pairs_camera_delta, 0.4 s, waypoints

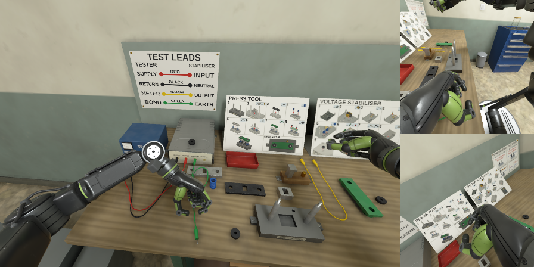R 372 17 458, -50 -2 86, 82 -33 47, 13, tips 17 27 106, 17 67 108, 7 43 74, -10 41 66, -22 39 60. L -19 243 469, 8 100 -5, -99 8 -10, 12, tips 17 -28 106, 17 -67 108, 6 -43 74, -10 -40 66, -21 -39 60. Base. Camera 602, 0 -81 -59

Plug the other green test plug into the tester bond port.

R: position x=+1 y=+0 z=+1 grip=-1 thumb thumb_x=+0 thumb_y=+0 thumb_z=+0 index index_x=+0 index_y=+1 index_z=+0 middle middle_x=+0 middle_y=+0 middle_z=+0 ring ring_x=+0 ring_y=+0 ring_z=-1 little little_x=+0 little_y=+0 little_z=-1 | L: position x=-1 y=+33 z=+70 rotation rx=+9.8 ry=-0.8 rz=+1.2 grip=+1 thumb thumb_x=+0 thumb_y=+0 thumb_z=+0 index index_x=+0 index_y=+0 index_z=+0 middle middle_x=+0 middle_y=+0 middle_z=+0 ring ring_x=+0 ring_y=+0 ring_z=+0 little little_x=+0 little_y=+0 little_z=+0 | base forward=+0 left=+0 turn_left=+0.0
